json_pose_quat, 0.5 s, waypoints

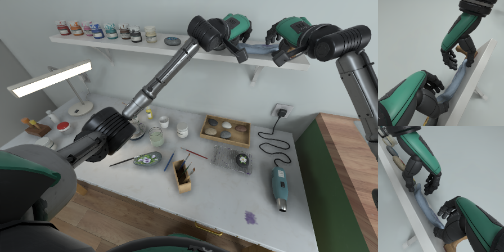R 685 -79 487, 70 12 -70, 57 50 65, 28, tips 14 26 124, 21 70 125, 4 70 125, -13 69 121, -28 71 109. L 679 32 488, 71 -10 -70, -58 49 -65, 31, tips 15 -24 124, 21 -70 126, 4 -70 125, -12 -69 122, -27 -71 109. Base. Camera 92 25 662, 66 22 -72, 30 -95 -1
{"right": {"position": [0.685, -0.079, 0.487], "rotation": [0.305, 0.439, 0.811, 0.237], "gripper": 0.028, "thumb": [0.014, 0.026, 0.124], "index": [0.021, 0.070, 0.125], "middle": [0.004, 0.070, 0.125], "ring": [-0.013, 0.069, 0.121], "little": [-0.028, 0.071, 0.109]}, "left": {"position": [0.679, 0.032, 0.488], "rotation": [0.311, -0.448, 0.805, -0.233], "gripper": 0.031, "thumb": [0.015, -0.024, 0.124], "index": [0.021, -0.070, 0.126], "middle": [0.004, -0.070, 0.125], "ring": [-0.012, -0.069, 0.122], "little": [-0.027, -0.071, 0.109]}, "base": [0.000, 0.000, 0.000]}

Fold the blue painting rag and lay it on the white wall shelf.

{"right": {"position": [0.675, -0.081, 0.497], "rotation": [0.305, 0.440, 0.811, 0.237], "gripper": 0.032, "thumb": [0.015, 0.022, 0.124], "index": [0.021, 0.069, 0.125], "ring": [-0.012, 0.070, 0.121], "little": [-0.027, 0.072, 0.109]}, "left": {"position": [0.669, 0.034, 0.498], "rotation": [0.309, -0.443, 0.809, -0.235], "gripper": 0.030, "index": [0.021, -0.070, 0.125], "middle": [0.004, -0.069, 0.125], "ring": [-0.013, -0.069, 0.122], "little": [-0.027, -0.072, 0.109]}}
